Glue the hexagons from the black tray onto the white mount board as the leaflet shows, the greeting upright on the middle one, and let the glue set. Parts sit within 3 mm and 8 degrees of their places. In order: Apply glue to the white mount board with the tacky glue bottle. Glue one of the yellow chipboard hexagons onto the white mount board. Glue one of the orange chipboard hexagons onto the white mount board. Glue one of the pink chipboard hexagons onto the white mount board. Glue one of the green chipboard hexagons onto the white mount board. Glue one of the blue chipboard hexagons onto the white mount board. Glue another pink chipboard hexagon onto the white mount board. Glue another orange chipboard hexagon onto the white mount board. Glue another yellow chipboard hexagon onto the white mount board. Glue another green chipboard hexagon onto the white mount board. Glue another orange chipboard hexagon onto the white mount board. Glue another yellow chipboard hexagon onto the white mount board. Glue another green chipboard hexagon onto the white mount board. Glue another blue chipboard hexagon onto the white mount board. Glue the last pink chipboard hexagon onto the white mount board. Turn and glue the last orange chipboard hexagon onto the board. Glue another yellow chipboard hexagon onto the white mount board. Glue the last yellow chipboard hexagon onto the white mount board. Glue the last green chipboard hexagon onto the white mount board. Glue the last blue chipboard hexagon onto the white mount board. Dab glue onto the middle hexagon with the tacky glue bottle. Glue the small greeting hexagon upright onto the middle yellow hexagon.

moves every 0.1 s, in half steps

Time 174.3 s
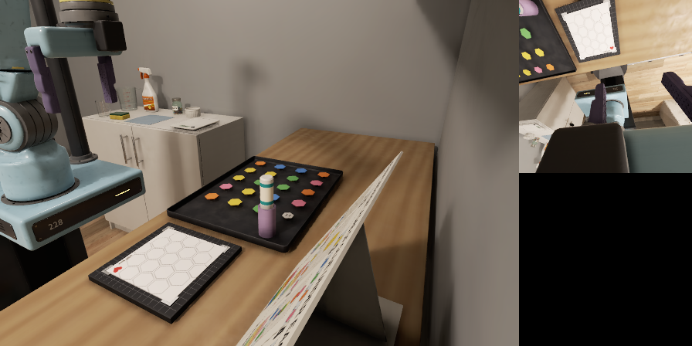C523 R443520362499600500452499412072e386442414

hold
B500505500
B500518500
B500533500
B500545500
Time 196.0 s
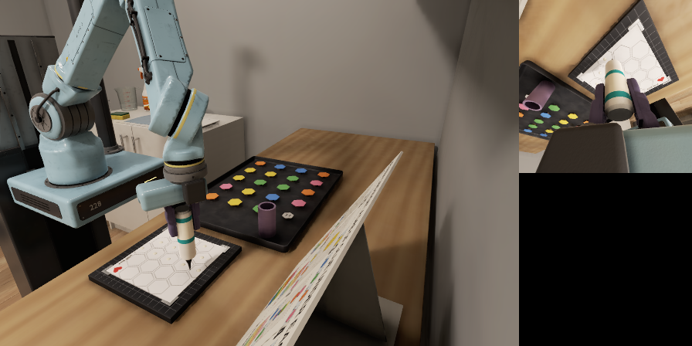C523 R468576363499600500414499448028e438469415

R465508478e487498480
R486512491e498504488
R497510499e503504496
Re502502499
hold
hold
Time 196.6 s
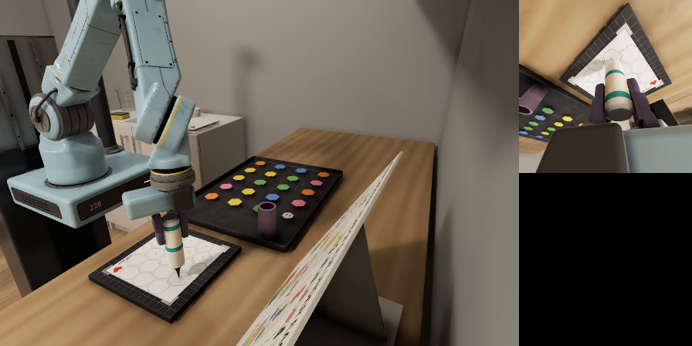C523 R463578360499600500414499448028e437469412

R495490503
R486484508
R466488518
R454500524
R465508519
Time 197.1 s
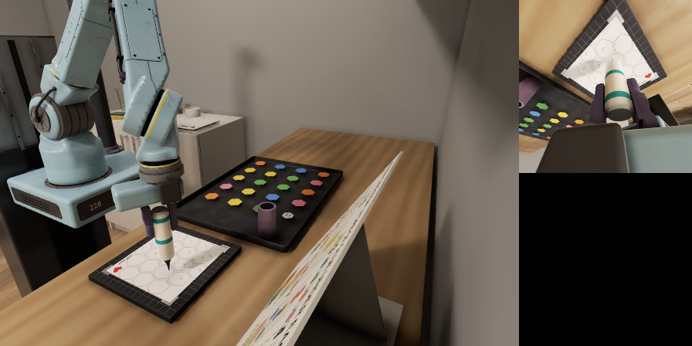C523 R457576363499600500414499448028e433464413

R486512508
R496510502
hold
R496492505
R489484508
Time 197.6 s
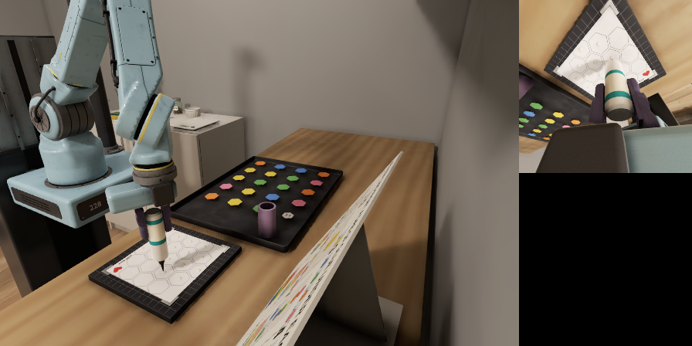C523 R455577365499600500414499448028e432464413

R468488517
R454498524
R465508519
R484512508
R496510502
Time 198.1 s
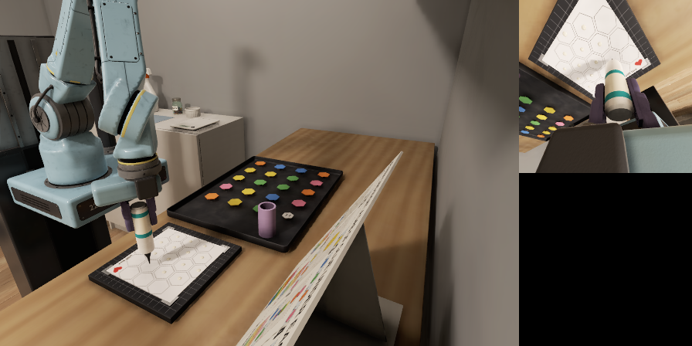C523 R447577369500600500414499448028e428460414

R498502501
R495492503
R488484507
R466488518
R452500525
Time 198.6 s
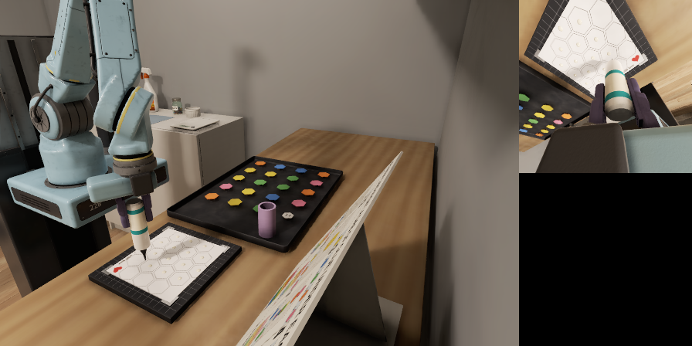C523 R444575371499600500414499448028e425458415

R463510520
R486512508
R498508501
hold
R500492496
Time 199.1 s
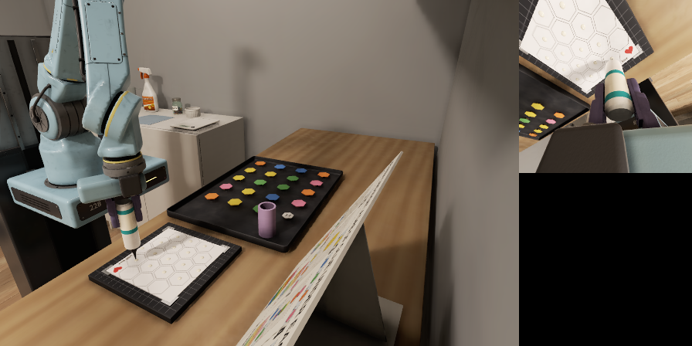C523 R439577373499600500414499448028e423457414

R499484485
R500488462
R501500447e510516472
R501510459e514518475
R501512484e509512484
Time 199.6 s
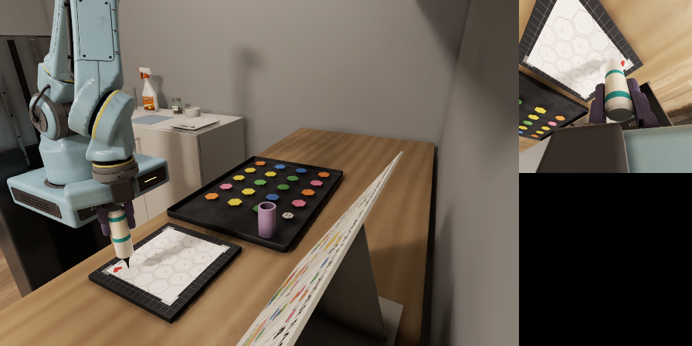C523 R439576364499600500414499448028e424459411

R501508497e503506494
R502502499e502502499
R505492497e500498504
R512484493e502498508
R532490483e514508501
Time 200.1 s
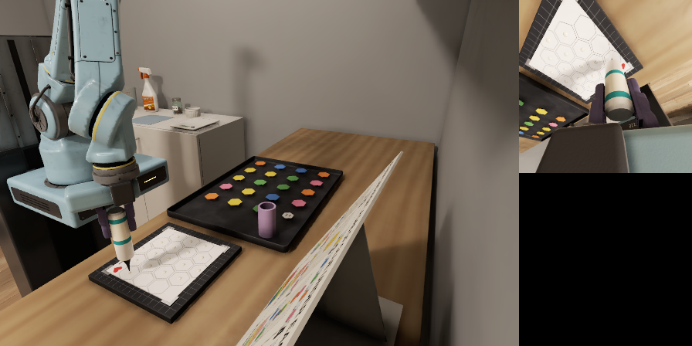C523 R440576363499600500414499448028e425459411

R548500475e526520493
R537510480e522522491
R516514492e512514493
R501508497499500498500e504506495
R502502499
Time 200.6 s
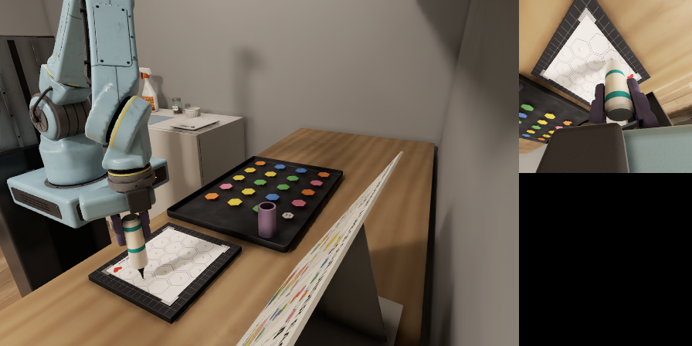C523 R447578359500600500414500448028e429463409

R504492498
R512484493
R532488483
R548500475
R537512480
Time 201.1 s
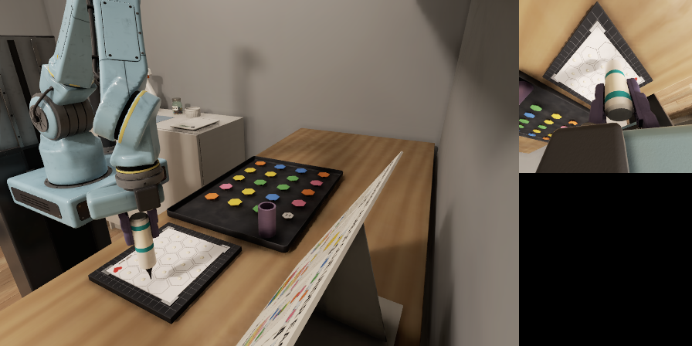C523 R452575357500600500414500448028e432465409

R516514492
hold
hold
hold
R500488500
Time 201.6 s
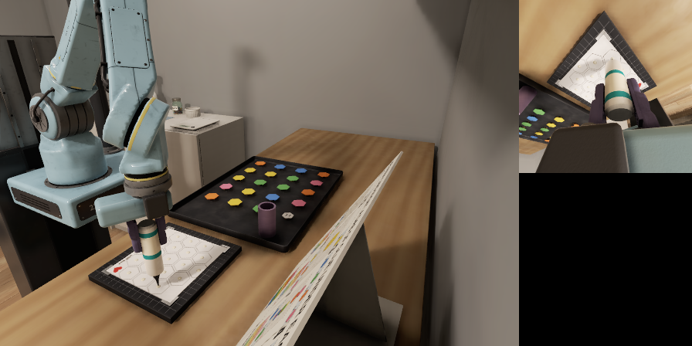C523 R455578355500600500414500448028e433467408

R500476500
R505460504
R514452513
R534444530
R551440545
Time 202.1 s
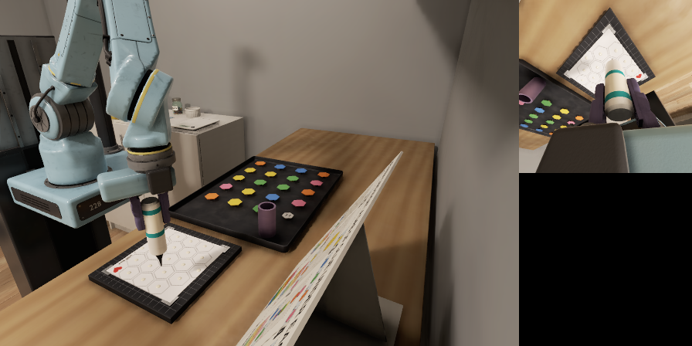C523 R459567358500600500414500448028e431462414

R564446557
R570458563
R573468565
R574474567
R577482568
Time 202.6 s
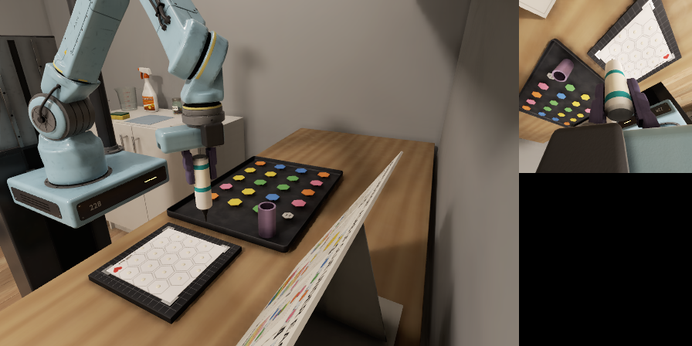C523 R478556375500600499414499448028e433460427

R577488568502498499500e529514541
R576494566
R576500566
R570510563
R561520556
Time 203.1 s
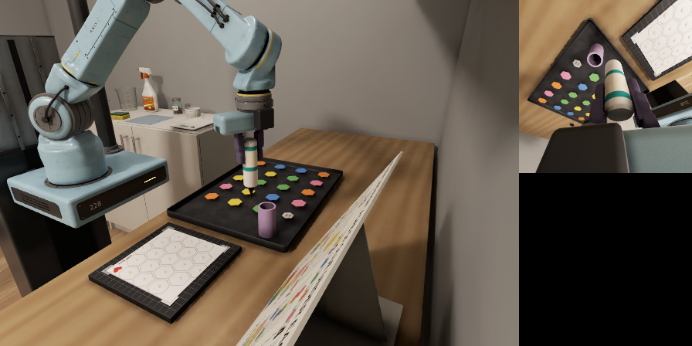C523 R496554391500600500415500448028e441465437

R543526538
R526528523
R509518509
R504508503
hold
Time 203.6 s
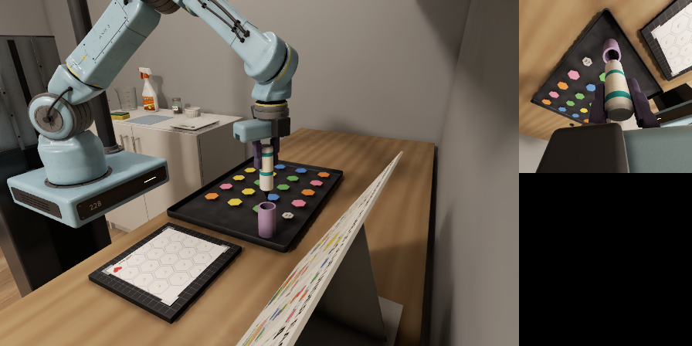C523 R504560399500600500415500448028e446469440

hold
hold
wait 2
R499514498
R499530498
R500542500501502502500
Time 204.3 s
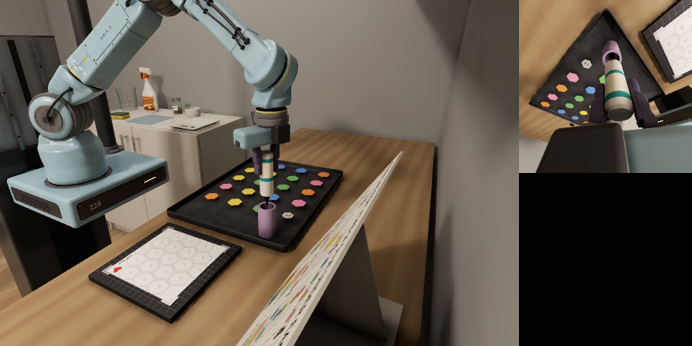C523 R504565398500600500415500448028e447471439

R498544501
R500544500500500500500
R499544498
R500536500
R500526500
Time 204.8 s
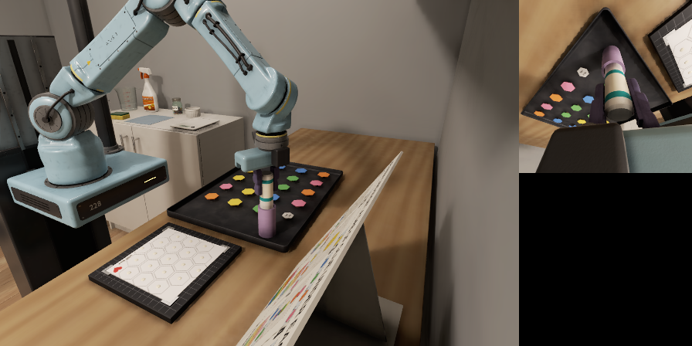C523 R504576398500600500414500448028e451476438

R500514500
R500506500
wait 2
R500500500
hold
R500500500500500500512
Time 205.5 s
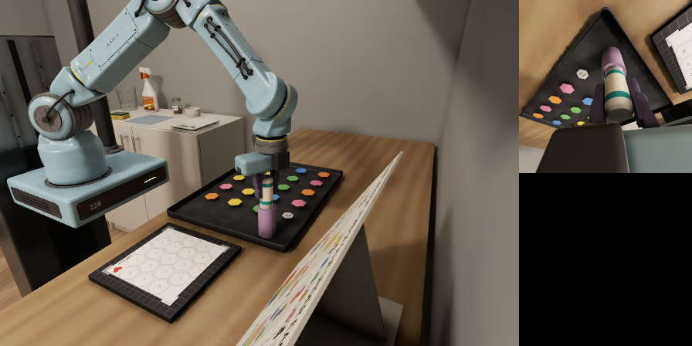C523 R504577398500600500414500448028e452477438

hold
R503500501
hold
hold
hold
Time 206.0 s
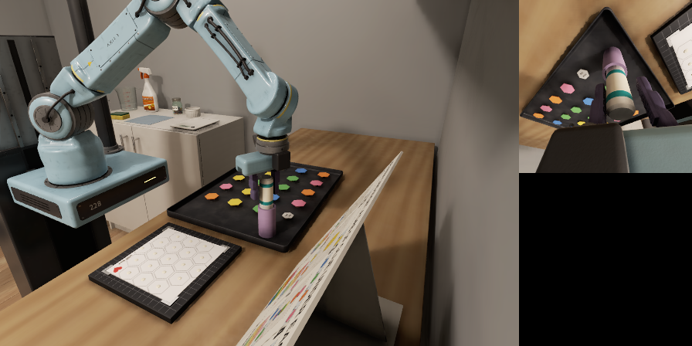C523 R505577399500600500414500448040e452477438

R500486500
R500466500
R500438500
R499422503500500500503
R494424510
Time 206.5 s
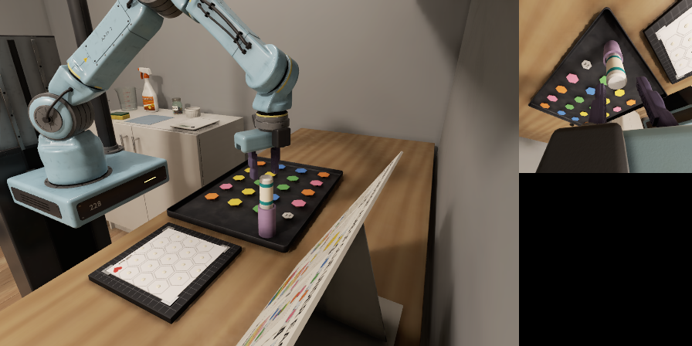C523 R505563399500600500414500448040e447471439

R487444523
R473472551
R456498575e464466551
R451520587
R454538583
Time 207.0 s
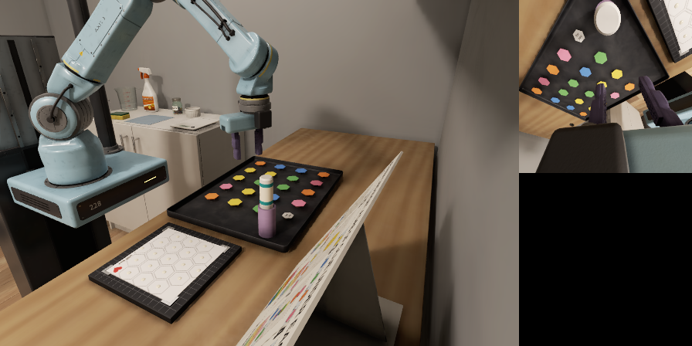C523 R495561416500600500414500448043e438463449

R458558574
R460570566
R468582555
R474590545
R482590530
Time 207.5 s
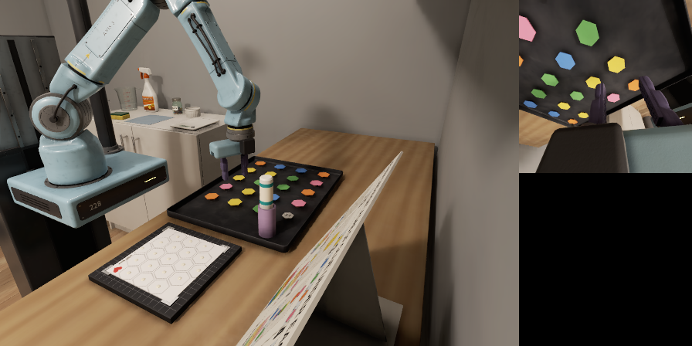C523 R486582431500600500415500448043e441465456

R488584520
R492566511
R496546505
R500524500
hold
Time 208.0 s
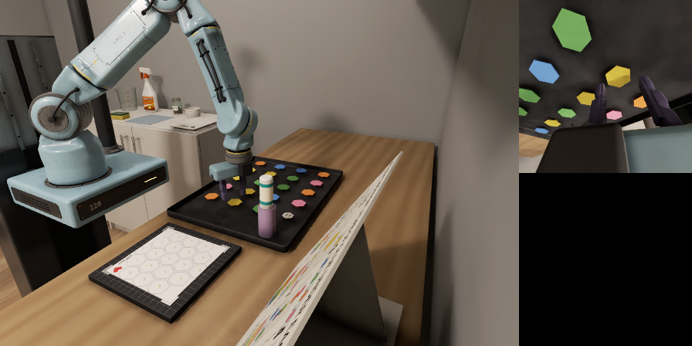C523 R484595433500600500414500448043e449474455

R501502502
R500500500
hold
hold
R500500500
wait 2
R500512500500498500500
R500522500
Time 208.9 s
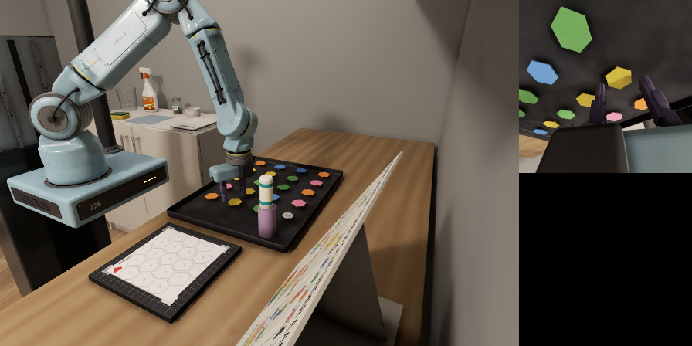C523 R485597433500600500415500447043e449474454

R499520498
R499512498
R497508499
R497504499
hold
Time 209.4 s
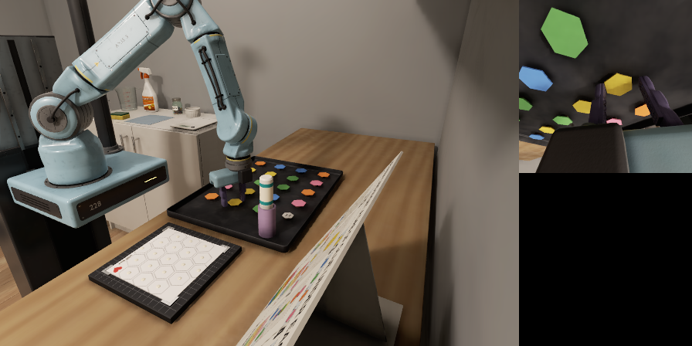C523 R484600433500600500415500447043e451476453

hold
R500500500498500501488
hold
hold
hold
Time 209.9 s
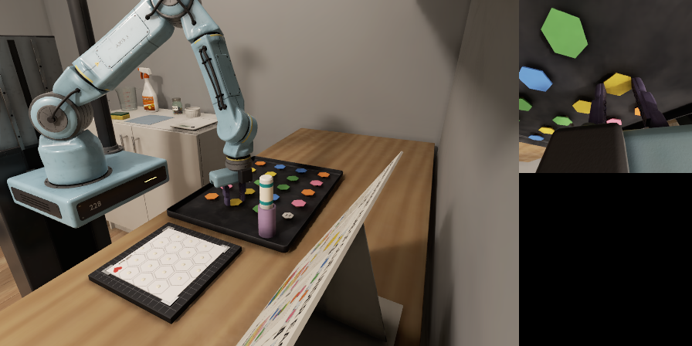C523 R484600433499600500415499447034e451476454

hold
hold
R500490500
R499478498
R492470484
R484466465
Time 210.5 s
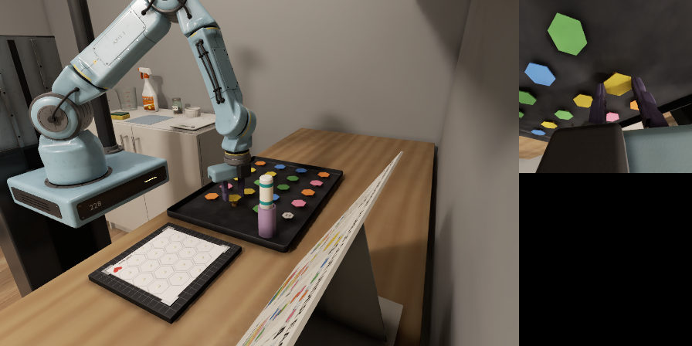C523 R483595431500600499415499447034e449474454

R471468436
R458476416
R453486403
R452494401
R452500401
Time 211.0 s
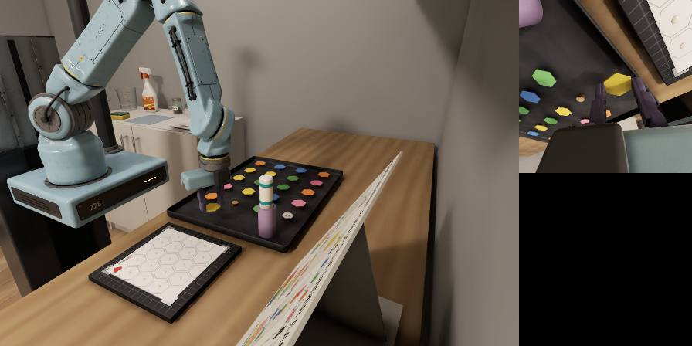C523 R471590407499600500415499447034e443468437

R453500403e485498429
R453500403e483500430
R453504403e481504426
R456510408e485508429
R460516417
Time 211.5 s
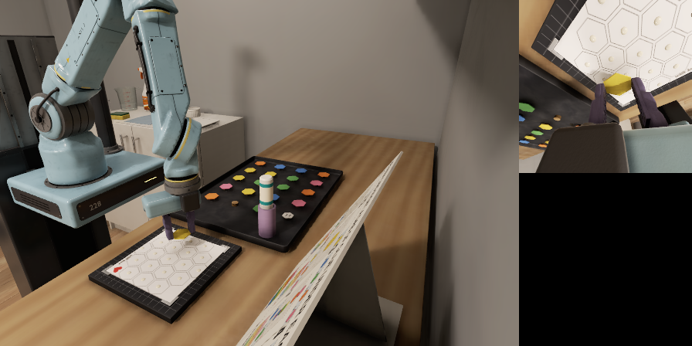C523 R459592381500600500415500447034e439468417

R470520439
R481524465
R493516483
hold
hold
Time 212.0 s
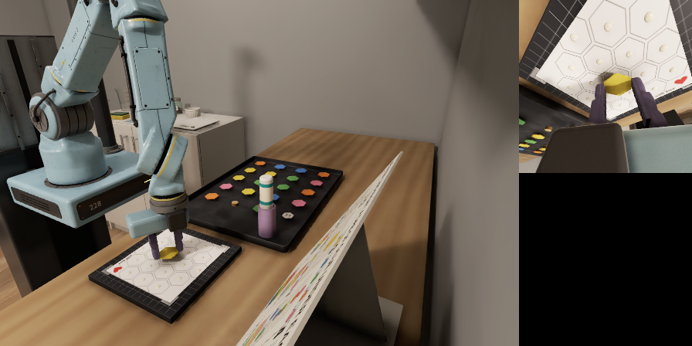C523 R456596374499600500415500447034e438472407

hold
hold
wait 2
R500510500499502498500
R500520500
R500518500
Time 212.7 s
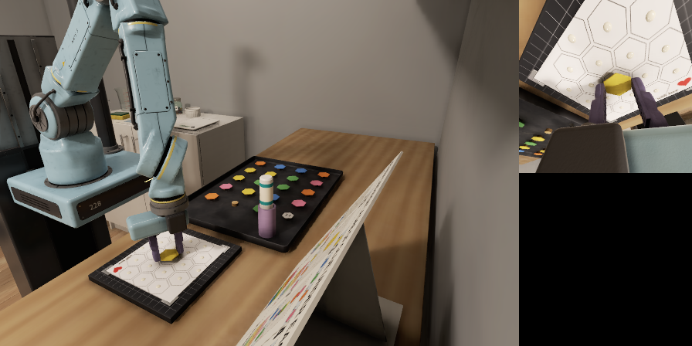C523 R456597374500600500415500448034e439473406

R500510500
hold
R500502500
hold
hold
R500502500500500500504
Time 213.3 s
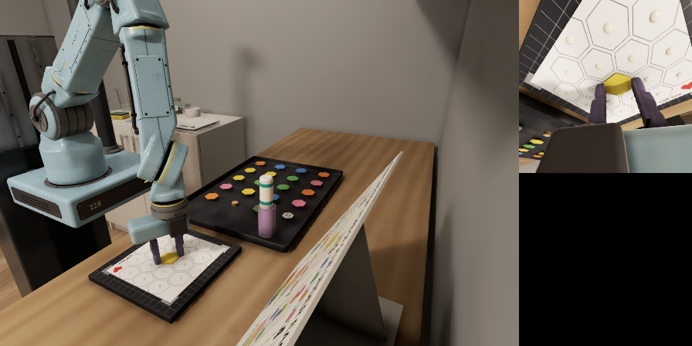C523 R456599375500600500415500448034e439474405

hold
hold
hold
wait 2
R500492500
R501484502500500500505
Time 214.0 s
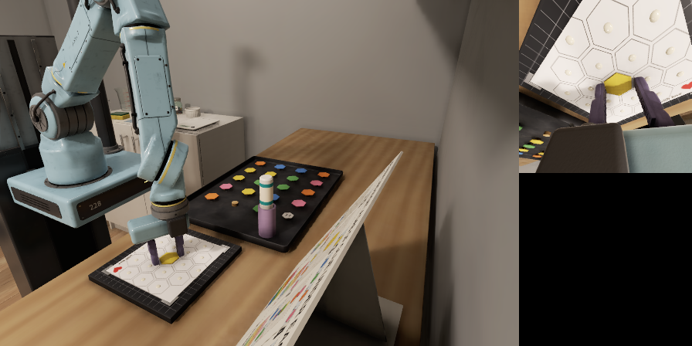C523 R456599375500600500415500448038e439473406

R503474514
R506468533
R510468561
R513474584
R517486595
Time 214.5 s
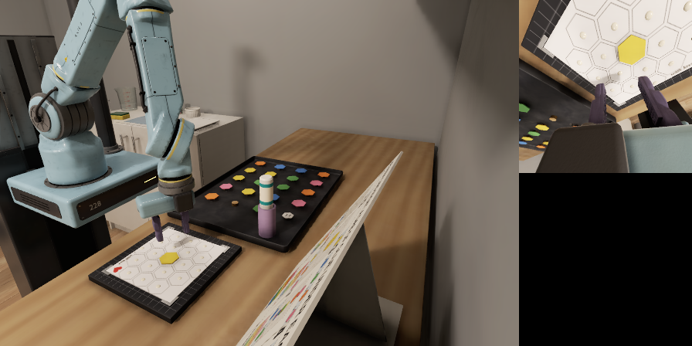C523 R458591387500600499415500448043e437466418

R518494597
R516498598503498501500
R516500598
R516500598
R517500600
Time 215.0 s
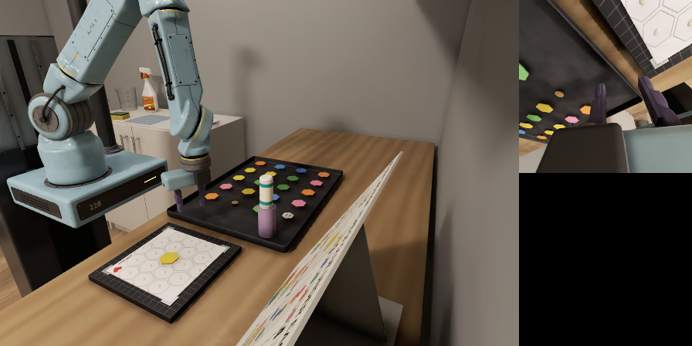C523 R462590413500600500415500447043e439464435

R516502598500498500500
R515504596
R514510590
R513514579
R510520558
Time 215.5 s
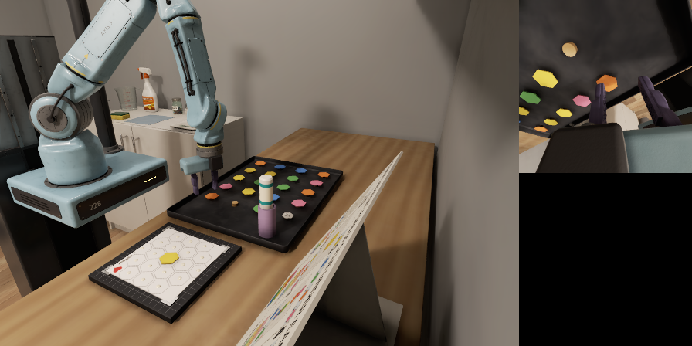C523 R466592438500600500415500447043e440465453

R506522537
R504514516
hold
hold
R500502500
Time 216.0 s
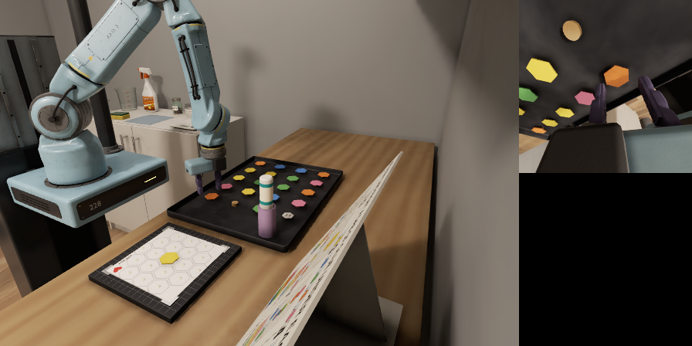C523 R467595443500600500415500447043e442467456

R500502500
hold
hold
R503512501
R504524503
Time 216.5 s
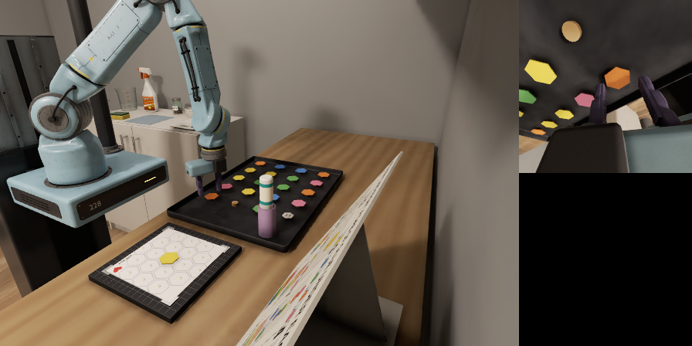C523 R467597443500600500415500447043e443468455

R504522503
R501514502
R497506499
R496502497
hold
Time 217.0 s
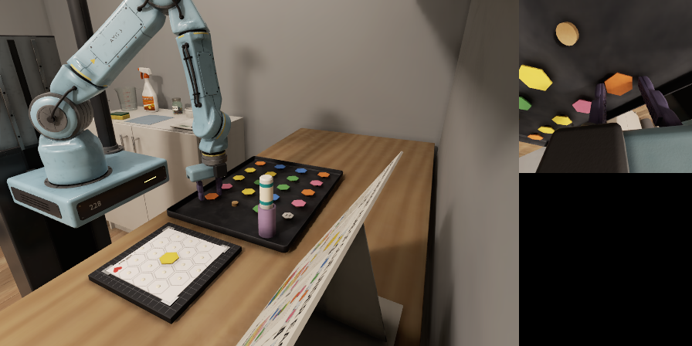C523 R467600443500600500415500447043e446470454

hold
R500500500500500500489
hold
hold
hold
hold
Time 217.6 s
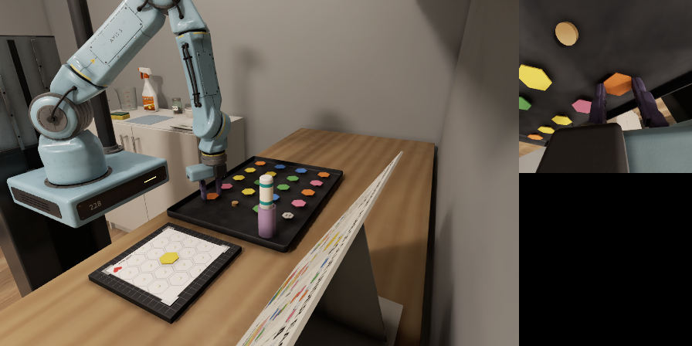C523 R467600443500600500415500447034e446470454

R500500500500500500497
hold
hold
R500492500
R501480497
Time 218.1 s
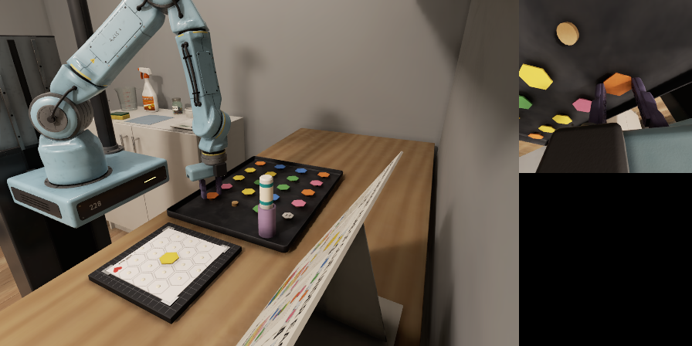C523 R467599443500600500415500447034e445470454

R499470485
R497466465
R498468436500502500500
R498474411e489488454
R498486399
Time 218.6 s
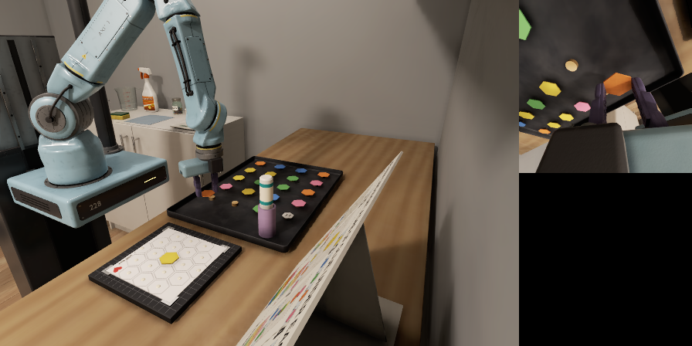C523 R467590427500600500415500447034e440464448

R496494398
R495498396
R494500395
R495500396
R496500398
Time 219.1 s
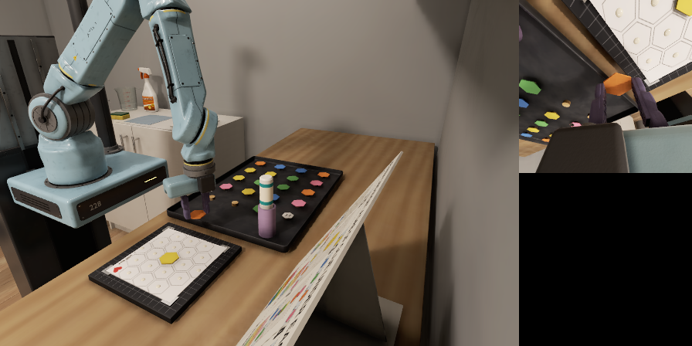C523 R465590401500600500415500447034e441466429

R496502398
R496504398
R498508402
R498514415
R498520437497502499500
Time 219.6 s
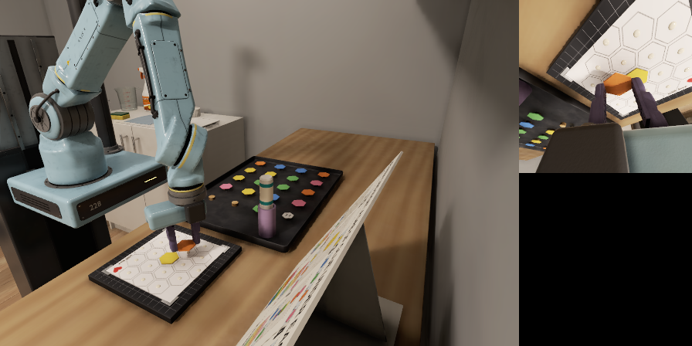C523 R464593373500600500415500447034e441472412

R498522462
R500516482
R499506494500500500500
R500500500
hold
hold
